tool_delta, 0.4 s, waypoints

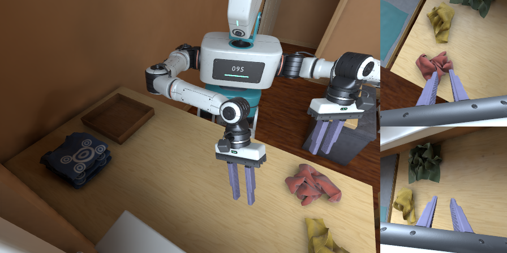R 155 546 254, 16 85 -50, -72 44 53, 35. L 410 489 385, 1 97 -26, -100 -1 -6, 30. Base. Camera 690, 0 71 70, 100 0 0

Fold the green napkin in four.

R507491531504508470500 L500500500 B500500500
